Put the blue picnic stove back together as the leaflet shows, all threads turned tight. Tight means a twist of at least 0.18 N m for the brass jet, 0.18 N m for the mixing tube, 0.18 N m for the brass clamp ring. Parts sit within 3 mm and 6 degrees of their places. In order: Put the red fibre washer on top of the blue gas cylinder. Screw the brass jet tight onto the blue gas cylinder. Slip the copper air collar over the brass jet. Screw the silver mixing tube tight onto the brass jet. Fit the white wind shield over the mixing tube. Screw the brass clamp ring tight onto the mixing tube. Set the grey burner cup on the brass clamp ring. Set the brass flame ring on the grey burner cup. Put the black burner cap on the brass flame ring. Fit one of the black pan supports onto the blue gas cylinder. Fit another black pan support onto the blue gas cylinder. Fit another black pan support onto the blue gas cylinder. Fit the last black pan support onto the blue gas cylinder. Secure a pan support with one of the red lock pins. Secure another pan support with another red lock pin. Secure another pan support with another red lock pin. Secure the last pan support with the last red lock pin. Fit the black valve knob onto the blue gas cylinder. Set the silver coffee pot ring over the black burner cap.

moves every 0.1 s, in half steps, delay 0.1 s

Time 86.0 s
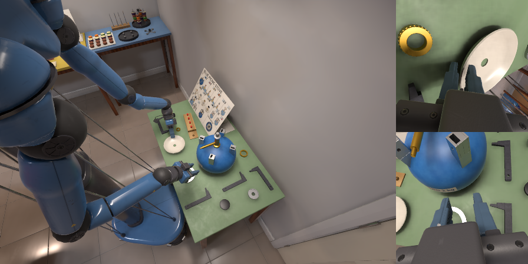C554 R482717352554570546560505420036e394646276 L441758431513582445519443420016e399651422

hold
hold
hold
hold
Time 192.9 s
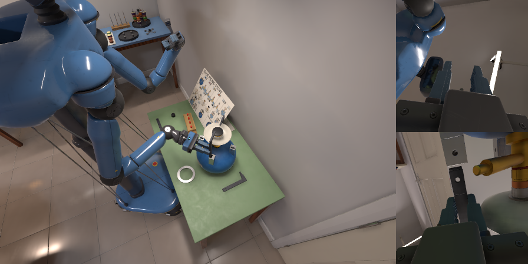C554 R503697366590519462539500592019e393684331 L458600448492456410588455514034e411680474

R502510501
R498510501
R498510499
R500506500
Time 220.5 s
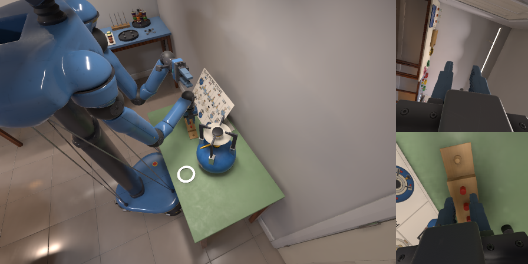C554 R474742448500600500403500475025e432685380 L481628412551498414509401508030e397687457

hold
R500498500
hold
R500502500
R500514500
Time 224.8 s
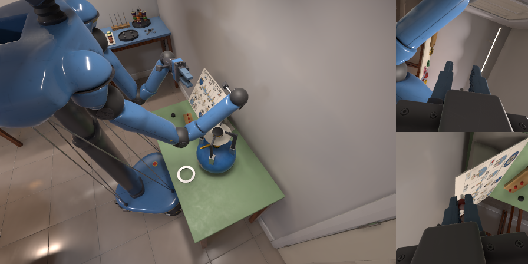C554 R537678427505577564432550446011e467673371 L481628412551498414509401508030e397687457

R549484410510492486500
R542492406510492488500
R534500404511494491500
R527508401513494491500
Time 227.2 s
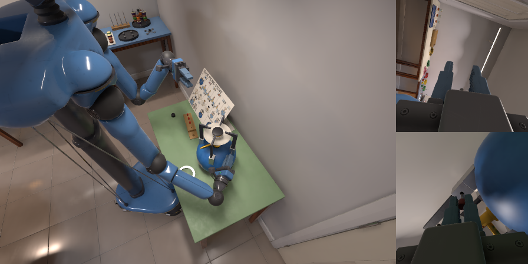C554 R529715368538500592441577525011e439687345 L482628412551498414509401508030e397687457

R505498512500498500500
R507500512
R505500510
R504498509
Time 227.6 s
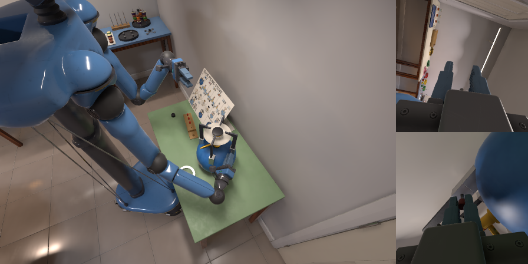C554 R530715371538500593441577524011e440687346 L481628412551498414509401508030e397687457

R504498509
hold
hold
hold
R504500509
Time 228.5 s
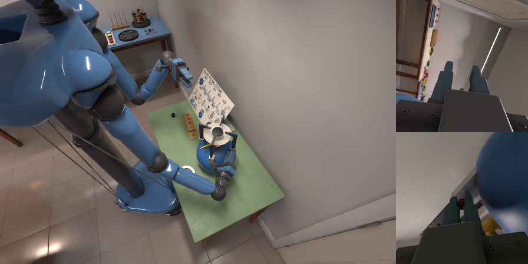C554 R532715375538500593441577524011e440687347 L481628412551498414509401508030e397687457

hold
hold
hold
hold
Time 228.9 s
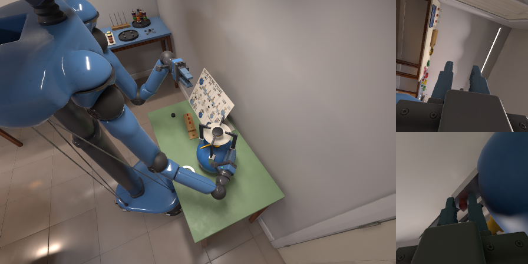C554 R532715376538500593441577524021e440687347 L481628412551498414509401508030e397687457

R499500498
R492500483
R487498467
R491490460499500498500
R501476461498498493500
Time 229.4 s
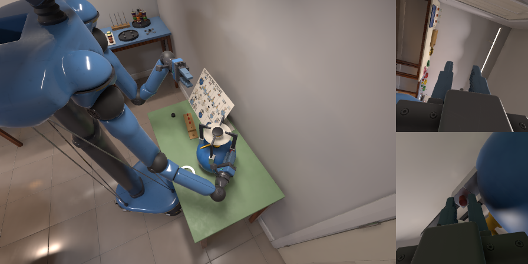C554 R531715372538500593441577524021e440687346 L481628412551498414509401508030e397687457

R522450473494492486500
R545428490487488480500
R554418509483486478500
R553418526483484480504
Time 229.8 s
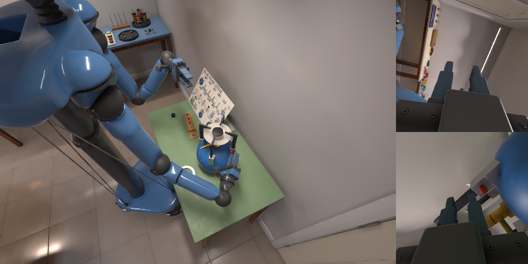C554 R536705366533501594448584517021e446684342 L481628412551498414509401508030e397687457

R548418541482482482500
R543422552480482484500
R538428561479482486500
R534432570479482488500
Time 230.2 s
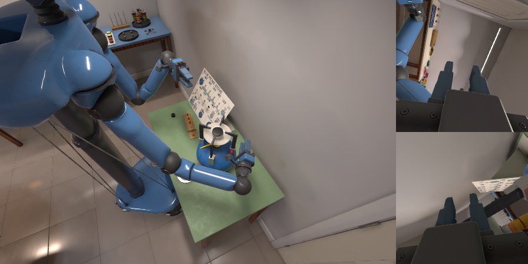C554 R547687375521512597459591498025e458679342 L482628412551498414509401508030e397687457

R527438579479482488500
R519446585478482489500
R512452589477484493500
R506458593476484495500
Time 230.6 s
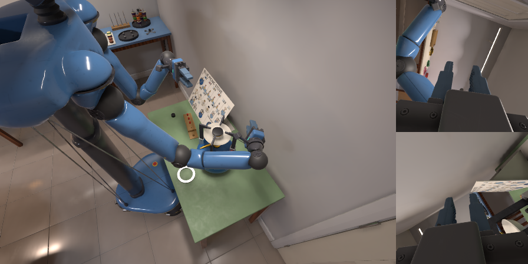C554 R553673392509527596470593477025e470673347 L482628412551498414509401508030e397687457

R499464598476486495500
R492472600474488497500
R484480599473490499500
R478486598473492499500
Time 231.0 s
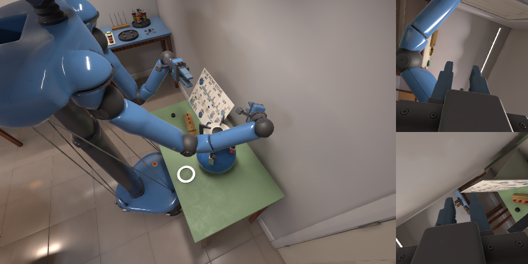C554 R553666414500545590476587457025e478667358 L482628412551498414509401508030e397687457

R470496597475492499500
R463504598475494501500
R456512593473498500500
R450520587472498502500
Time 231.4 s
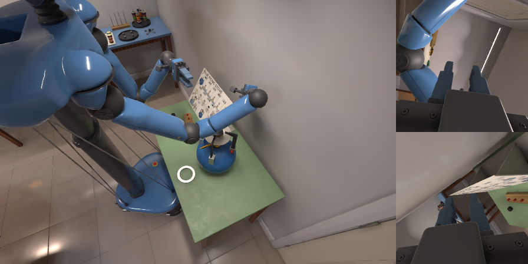C554 R546665436495562579480576439025e479663371 L482628412551498414509401508030e397687457

R443530581474500503500
R438536576474502503500
R433546566474502503500
R429552558474502503500
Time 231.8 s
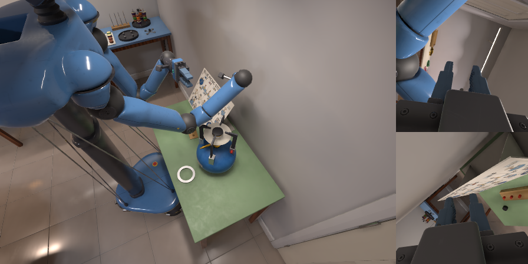C554 R534671454494577564478562424025e474663384 L481628412551497414509401508030e397687457

R425556549474504503500
R423560542475504501500
R424566532475504501500
R422570523475504501500
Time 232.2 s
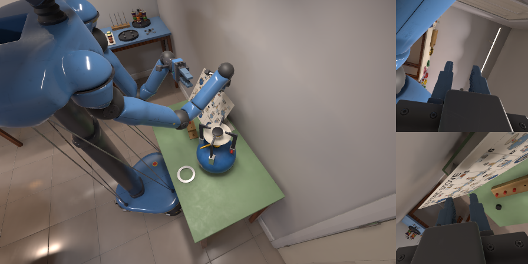C554 R517684466494588548475545414025e464667393 L481628412551498414509401508030e397687457

R423572515475504499500
R423574507477502500500
R425578499477502500500
R428580491478502498500
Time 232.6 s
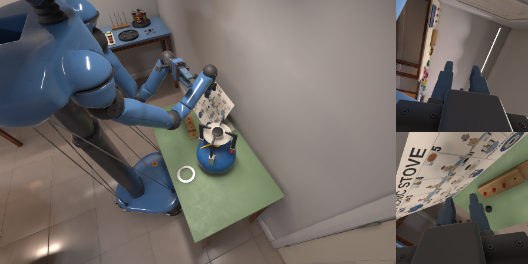C554 R500700469495595530473528408025e453672396 L481628412551497414509401508030e397687457

R429580486480502498500
R431580478480502498500
R435582473480500496500
R440584470482498497500
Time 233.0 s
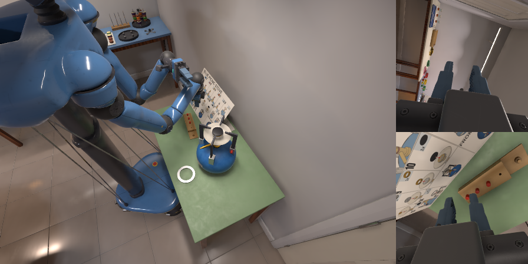C554 R484718466497599514472513405025e442678393 L481628412551498414509401508030e397687457

R449584468484498497500
R457580469486500498500
R471564479492500498500
R486542490
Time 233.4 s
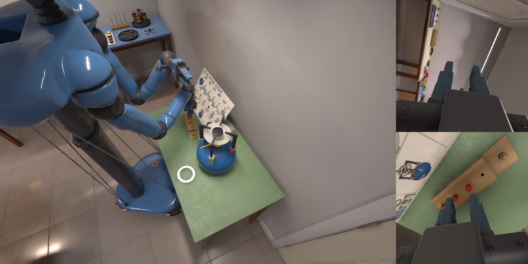C554 R473737459500600501472501404025e435682388 L481628412551498414509401508030e397687457

R495522494
hold
hold
hold
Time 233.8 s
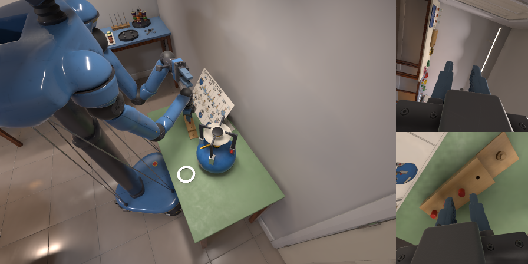C554 R471743458500600500473500404025e433683387 L481628412551498414509401508030e397687457

hold
hold
R499498502
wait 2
R500500500
hold
R500502500
R500512500
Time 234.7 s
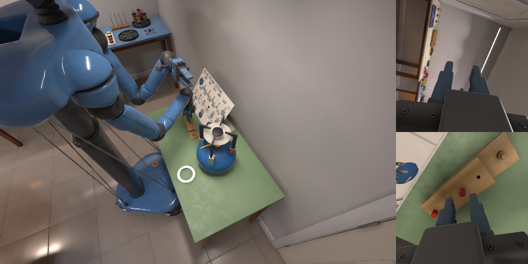C554 R471743458500600500473500404025e434683387 L481628412551498414509401508030e397687457

R500522500
R500532500
R500538500
R498532499
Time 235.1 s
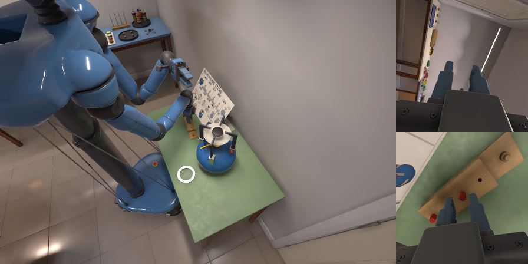C554 R471748458500600500473500404025e434683387 L481628412551498414509401508030e397687457

R498522499
hold
R500502500
hold
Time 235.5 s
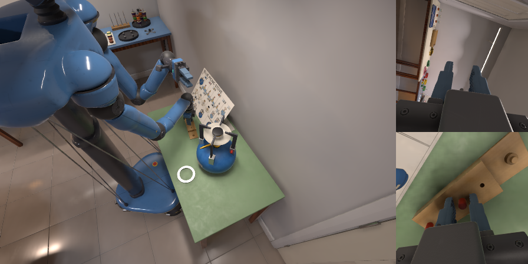C554 R471753458500600500473500404025e434682388 L481628412551498414509401508030e397687457

R500500500498500499475
hold
hold
hold
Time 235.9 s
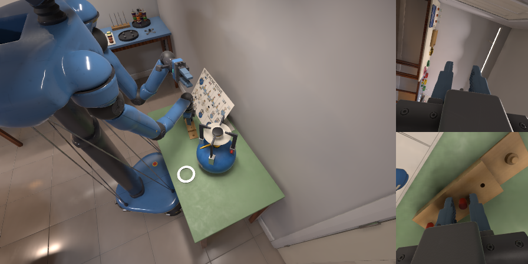C554 R471753458500600500473500404025e434682388 L481628412551498414509401508030e397687457

hold
hold
hold
hold
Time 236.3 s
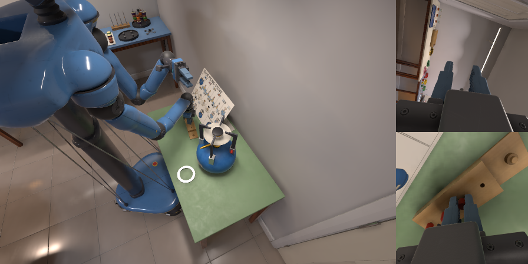C554 R471753458500600500473500404011e434682388 L481628412551498414509401508030e397687457

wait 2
R500482500
R500466500
R499454496
R497448489
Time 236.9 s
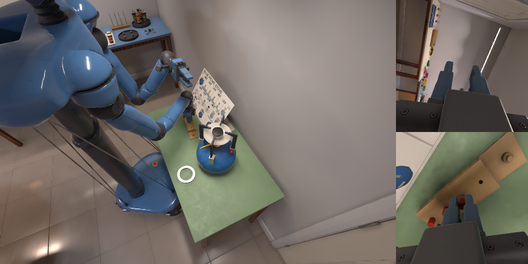C554 R471748458501600500473500404011e434682388 L481628412551497414509401508030e397687457

R494444463
R490442435
R486450413
R487462402
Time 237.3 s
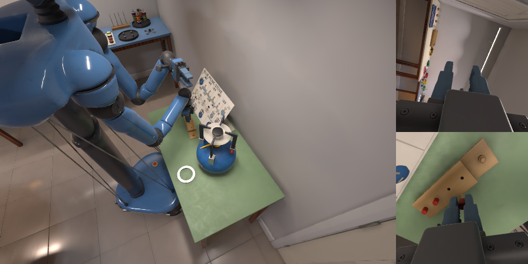C554 R469735448501600500473500404011e431686380 L481628412551497414509401508030e397687457

R490472397495496494500
R497478397492490485500
R506482402484484470500
R510484407477478458500
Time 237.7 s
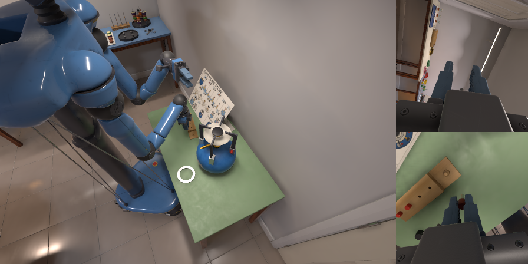C554 R468729425509600497478499403011e422689364 L481628412551498414509401508030e397687457

R514484415472476452500
R517484422468476451500
R519484426466476453500
R521482429465478455500
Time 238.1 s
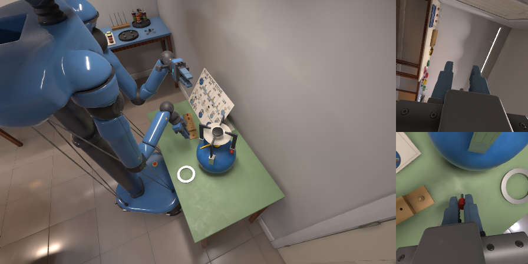C554 R471726407545587481493483402011e413690348 L481628412551497414509401508030e397687457

R522482431465480456500
R524482432462482458500
R528482433460484459500
R529480436458486459500
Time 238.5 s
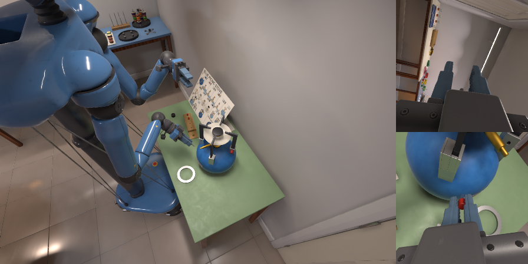C554 R477722391574560469497457410011e410687334 L481628412551498414509401508030e397687457

R533480437458490459500
R541480439458492459500
R548480441457494461500
R551482448460496465500
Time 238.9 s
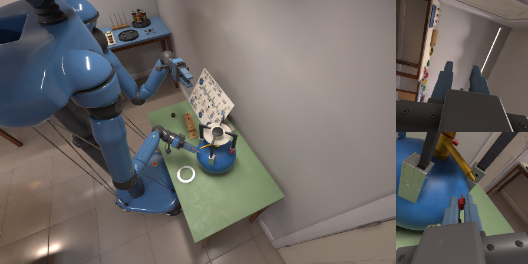C554 R485717378590523462486433427011e408685327 L481628412551498414509401508030e397687457

R544488463472498475500
R533494478484500485500
R520498489493500494500
hold
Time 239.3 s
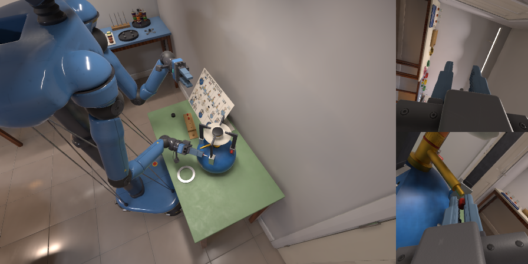C554 R494715371592500461475423441011e402685329 L481628412551498414509401508030e397687457

hold
hold
R505500497
R510500495500502500500
R512498495
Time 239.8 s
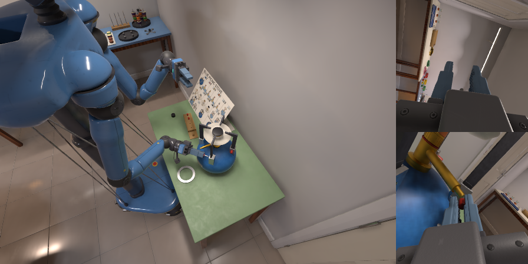C554 R495715370592500462475423441011e401685330 L481628412551498414509401508030e397687457

R511498497
R509500496
R507500496
hold
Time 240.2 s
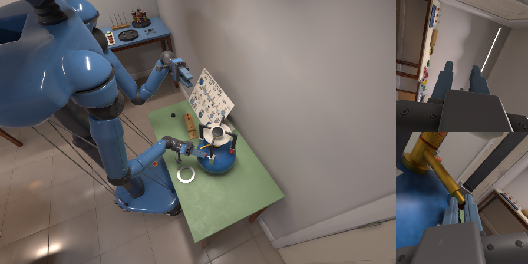C554 R497715369592500461475423441011e400685332 L481628412551498414509401508030e397687457

hold
hold
R509500496
R517500492
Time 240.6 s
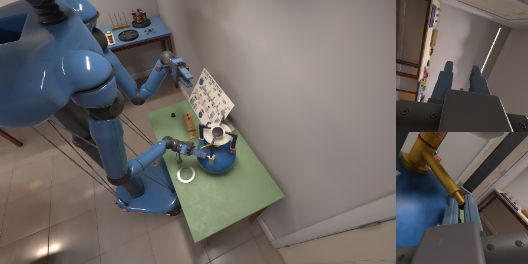C554 R498715369592500461475423441011e400685332 L481628412551498414509401508030e397687457

R517498492
R512498495500500500510
R507500498
hold
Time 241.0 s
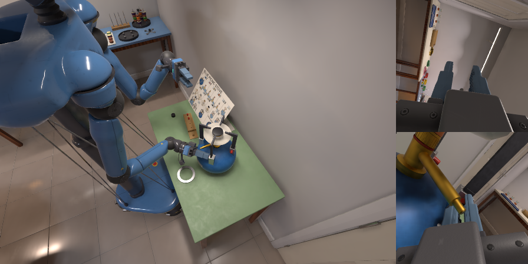C554 R501715367592500461475423441011e399686334 L481628412551498414509401508030e397687457

hold
hold
hold
R496500501
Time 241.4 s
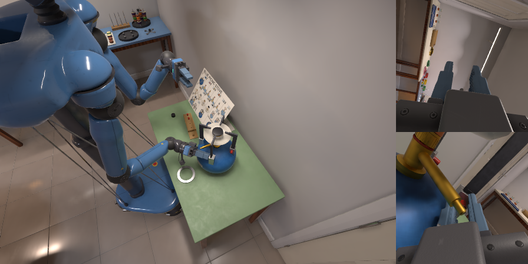C554 R501715367592500461475423441021e399686334 L482628412551498414509401508030e397687457

R481498507
R464500515501500502500
R449506525504502516500
R439514532506506531500
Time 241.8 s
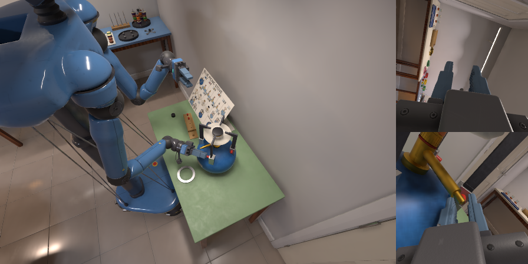C554 R496716370592503461477423440021e400685332 L481628412551497414509401508030e397687457

R435532544510506545500
R438548557513506556504
R448556566514504560500
R458556571516502561500
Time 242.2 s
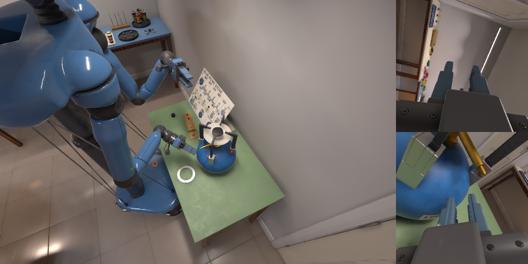C554 R482724380583537459502424435021e408686329 L481628412551498414509401508030e397687457

R469554577518500559500
R477552579520496560500
R480546582523494559500
R483538587523492557500
